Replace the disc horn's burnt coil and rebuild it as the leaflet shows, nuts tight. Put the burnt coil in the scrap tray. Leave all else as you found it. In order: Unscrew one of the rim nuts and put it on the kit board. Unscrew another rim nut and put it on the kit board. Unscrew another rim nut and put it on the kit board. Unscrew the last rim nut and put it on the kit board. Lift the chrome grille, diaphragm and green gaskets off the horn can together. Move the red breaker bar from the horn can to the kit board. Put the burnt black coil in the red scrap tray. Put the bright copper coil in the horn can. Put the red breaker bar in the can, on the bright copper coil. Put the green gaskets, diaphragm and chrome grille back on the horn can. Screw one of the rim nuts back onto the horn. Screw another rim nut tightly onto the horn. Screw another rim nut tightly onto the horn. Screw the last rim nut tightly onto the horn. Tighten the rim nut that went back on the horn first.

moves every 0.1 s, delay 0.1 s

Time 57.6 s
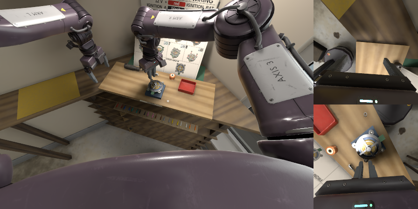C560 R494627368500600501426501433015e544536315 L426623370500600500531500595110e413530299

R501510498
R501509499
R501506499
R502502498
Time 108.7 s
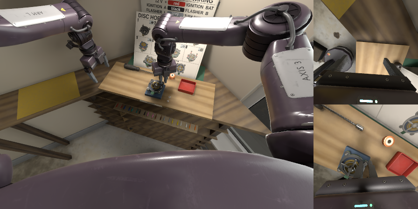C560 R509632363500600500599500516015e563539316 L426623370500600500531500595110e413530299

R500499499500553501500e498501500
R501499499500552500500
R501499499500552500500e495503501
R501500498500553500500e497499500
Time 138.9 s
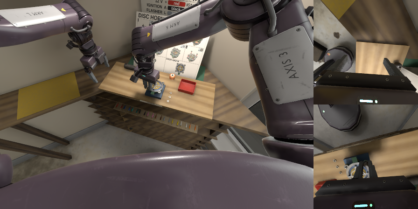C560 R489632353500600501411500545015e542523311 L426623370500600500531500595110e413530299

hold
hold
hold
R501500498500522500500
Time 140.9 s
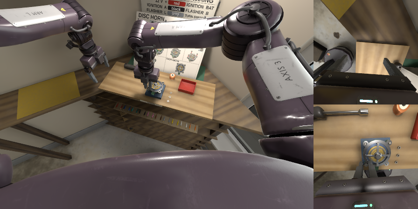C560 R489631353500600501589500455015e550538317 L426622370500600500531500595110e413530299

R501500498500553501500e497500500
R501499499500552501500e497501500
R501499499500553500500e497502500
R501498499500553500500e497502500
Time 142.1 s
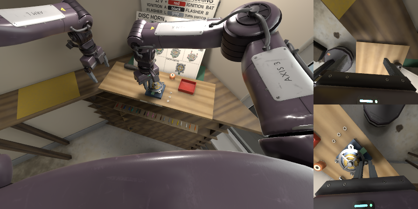C560 R489631353500600501416500445014e550539317 L426622370500600500531500595110e413530299

hold
hold
R502499499
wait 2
R502499499500478499500
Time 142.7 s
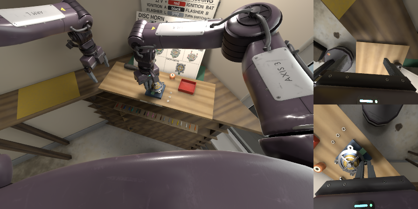C560 R489631353499600501416500445009e550539317 L426622370500600500531500595110e413530299

R502499499500455499500
R502499499500447499500e491487497
R502499499500447500500
R503499499501447500500
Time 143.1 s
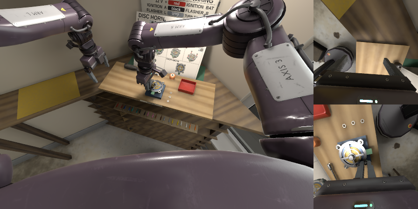C560 R489632353499600500474500403009e548534316 L426623370500600500531500595110e413530299

R503499500501447499500e490486495
R503499500501447499500
R503499499501447499500
R503499500501447499500
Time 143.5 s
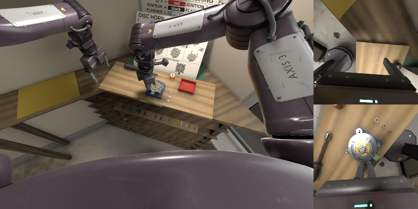C560 R489631353499600500543500410009e546529314 L426622371500600500531500595110e413530299

R503499500501447499500e493499499
R502499500501447500500
R502500500500447500500e496502500
R502500500500447500500e497504501
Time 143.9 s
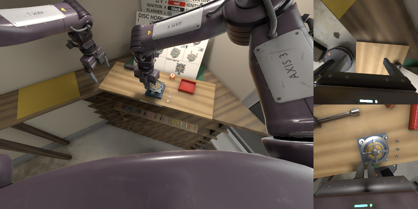C560 R489631353500600500595500468009e545526313 L426622371500600500531500595110e413530299

R502500500501447500500e498503501
R502500500501447500500e499504501
R501499500501447500500e497503500
R501499500500447500500e496500499
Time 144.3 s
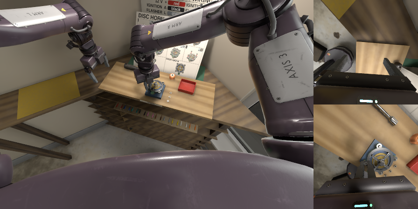C560 R489631353500600500589500546009e545526314 L426623371500600500531500595110e413530299

R501499500500447500500e497502500
R500499500501447500500e498503501
R500499500501448500500e497502500
R500499499500447500500e496502500
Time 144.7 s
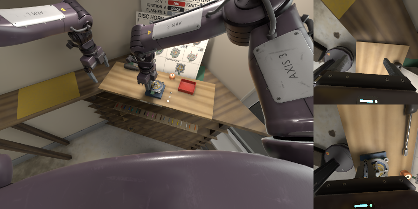C560 R489632353500600500519500598009e544526313 L426622371500600500531500595110e413530299

R500499499500447500500e497502500
R500499499500447500500e497501500
R500499498500447501500
R500499498500447501500e493495497
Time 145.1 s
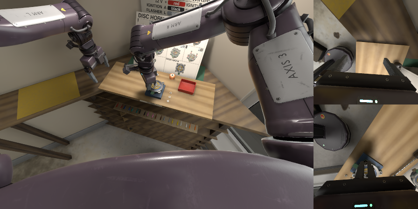C560 R489632353500600500442500582009e544525313 L426623370500600500531500595110e413530299

R500499498500451500510
R501499499500469500506
R501499499500488500500
R501499499500497500500
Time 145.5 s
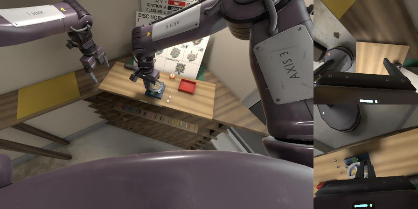C560 R489631353500600500411500545019e542522311 L426622370500600500531500595110e413530299

hold
hold
hold
hold
R501499498500522500500
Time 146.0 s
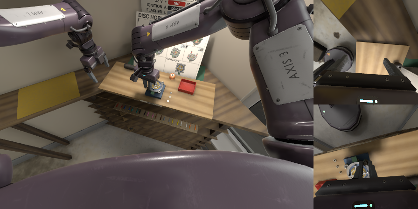C560 R489631353500600500411500545015e542522311 L426622370500600500531500595110e413530299

R501499498500545500500
R502500499500552500500
R502500500500552500500
R501499499500553500500
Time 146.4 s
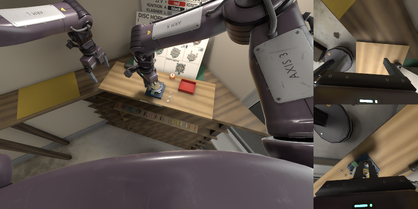C560 R489631353500600500454500589015e545528314 L426622370500600500531500595110e413530299

R501499499501553500500
R501499499501553500500
R501500498500552500500
R501500499500552501500
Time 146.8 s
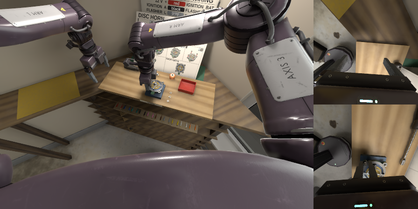C560 R489631353500600501523499597015e548533315 L426622370500600500531500595110e413530299

R501499499500553501500
R502499499500553500500e499507501
R502499498500552500500
R501499498500552500500e496502500
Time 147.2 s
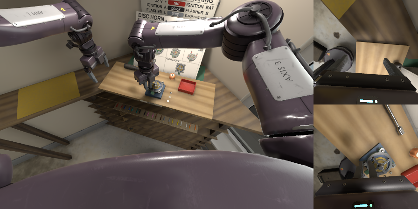C560 R489631353500600500591500542015e550538316 L426622370500600500531500595110e413530299

R501500499500553500500e495499499
R501499499500553500500e495501500
R501499498500552500500e497502500
R501499499500552501500e497502500
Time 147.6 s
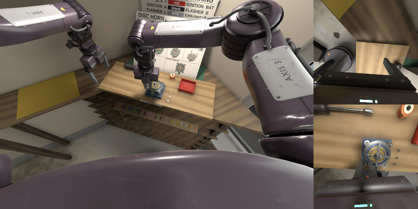C560 R489631353500600500593500464015e550538316 L426623370500600500531500595110e413530299

R501500499500553501500e497502500
R501499499500553500500e496500500
R501499498500553500500e496502500
R501499498500553500500e496502500
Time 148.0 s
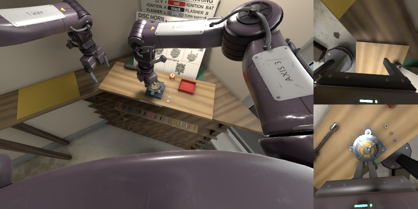C560 R489632353500600500540500408015e549538316 L426623370500600500531500595110e413531299

R501499499500552500500e497503500
R501499499500552500500e497502500
R502500499500553501500e497501500
R502500499500553501500e498502500
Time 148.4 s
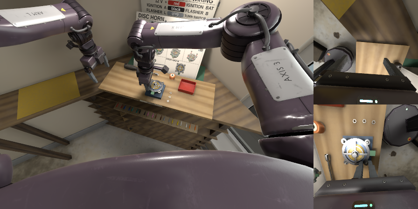C560 R489632353500600500462500408015e550538316 L426623370500600500531500595110e413530299

R501500499500549500485e496500499
R501499499500532500500
R501499498500513500500
hold
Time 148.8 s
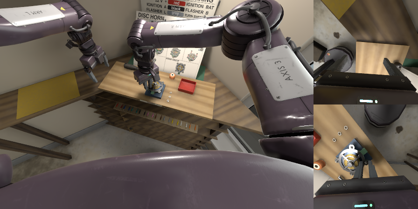C560 R489631353500600500417500444009e549537316 L426622370500600500531500595110e413530299

hold
hold
hold
R502499499500478500500
R502499499500455500500e493489498
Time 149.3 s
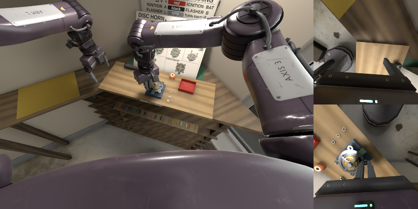C560 R489631353500600500416500445009e550538316 L426622371500600500531500595110e413530299

R502499499500447500500
R502499499501447500500
R502499500501448500500e490485495
R502499500501448499500
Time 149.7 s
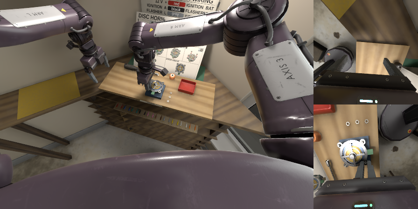C560 R489632353499600500475500403009e548533316 L426623370500600500531500595110e413530299

R502499500501447499500
R503499500501447500500
R503499500501448500500e496499499
R503500500501448500500e497504501
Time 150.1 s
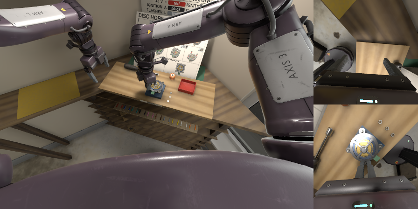C560 R489631353499600500560500420009e545526313 L426623371500600500531500595110e413530299

R502500500501447500500e496504501
R502500500501447500500e496502500
R502500501501448500500e497502500
R502499501501448500500e497501500
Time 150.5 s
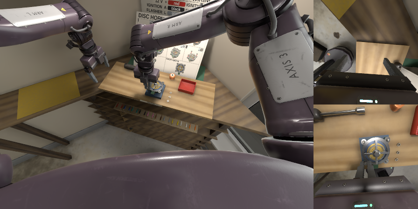C560 R489631353500600500599500488009e545526313 L426622371500600500531500595110e413530299

R502499501501447500500e497501500
R502499501501447500500e497502500
R501499500501448500500e497504501
R501499500501448500500e498504501
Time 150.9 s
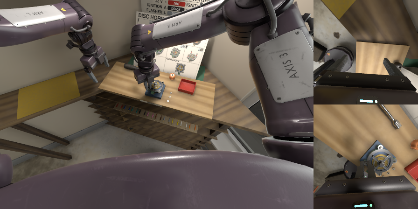C560 R489631353500600500578500563009e544526313 L426622371500600500531500595110e413530299

R501499500501447500500e497502500
R501499500501447500500e497501500
R501499500501447500500e497501500
R501499500501447500500e497504501
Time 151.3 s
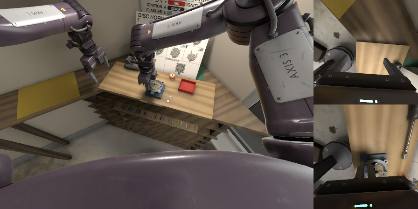C560 R489631353500600500509500600009e544526313 L426622371500600500531500595110e413530299

R501499499500448500500e497502500
R501499499500448500500e496499499
R500499499500447500500
R501499499500451500510
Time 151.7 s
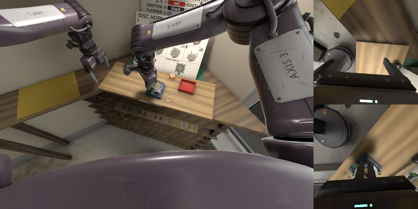C560 R489631353500600500435500576009e543524312 L426623370500600500531500595110e413530299

R501499499500468500506
R501499498500487500500
hold
hold
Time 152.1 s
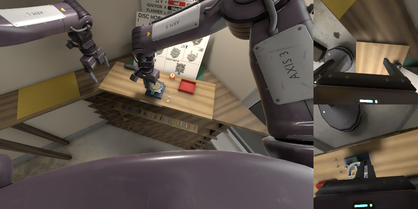C560 R489631353500600500410500545015e542522311 L426623370500600500531500595110e413530299

hold
hold
hold
R501500499500522500500
R501500499500545500500
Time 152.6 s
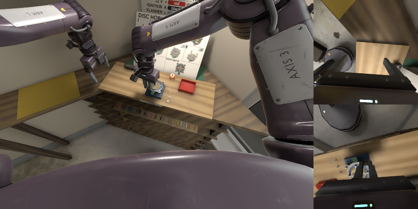C560 R489631353500600500417500556015e542523312 L426622371500600500531500595110e413530299

R502499499500552500500
R502499500500552500500
R501499499500553500500
R501499498501553500500
